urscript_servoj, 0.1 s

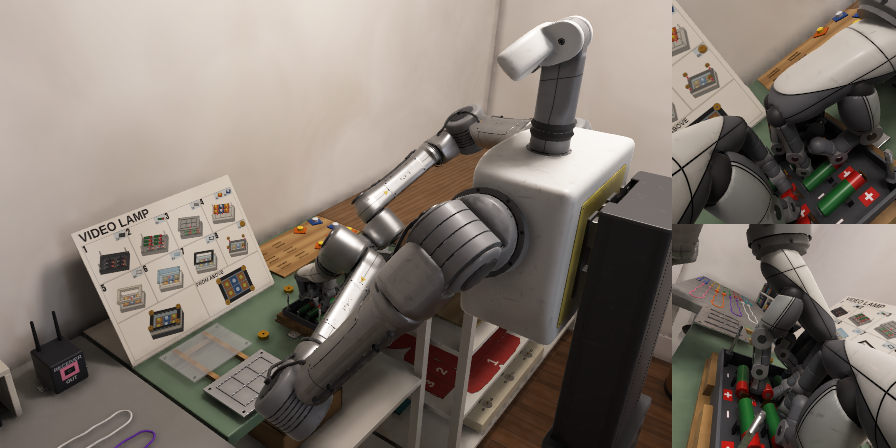R joints 68 49 -95 102 -152 0 -125, 518 -3 23, 4 44 -90, 41 81 41, 0, tips 22 47 87, 18 55 136, 7 47 80, -11 43 71. L joints 28 26 -59 124 8 -94 66, 506 36 34, -4 -5 -100, -99 14 3, 0, tips 17 -41 133, 17 -64 135, 7 -49 68, -11 -47 60. Torso joints 796. Base. Camera -246 914 830, 56 -70 -45, -78 -63 1
servoj([1.1893, 0.8623, -1.6556, 1.7865, -2.6512, -0.0044, -2.1846]) # right
rq_move(255) # right
set_thumb([0.022, 0.047, 0.087]) # right
set_index([0.018, 0.055, 0.136]) # right
set_middle([0.007, 0.047, 0.080]) # right
set_ring([-0.011, 0.043, 0.071]) # right
servoj([0.4960, 0.4539, -1.0300, 2.1657, 0.1317, -1.6380, 1.1525]) # left
rq_move(255) # left
set_thumb([0.017, -0.041, 0.133]) # left
set_index([0.017, -0.064, 0.135]) # left
set_middle([0.007, -0.049, 0.068]) # left
set_ring([-0.011, -0.047, 0.060]) # left
set_torso([0.796])
set_base([0.000, 0.000, 0.0000])

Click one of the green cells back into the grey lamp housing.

servoj([1.1821, 0.8642, -1.6556, 1.7945, -2.6538, -0.0017, -2.1894]) # right
set_thumb([0.023, 0.047, 0.086]) # right
set_index([0.021, 0.040, 0.129]) # right
set_middle([0.006, 0.047, 0.081]) # right
servoj([0.5028, 0.4529, -1.0252, 2.1746, 0.1341, -1.6495, 1.1513]) # left
set_thumb([0.023, -0.084, 0.108]) # left
set_index([0.027, -0.019, 0.107]) # left
set_ring([-0.011, -0.046, 0.060]) # left
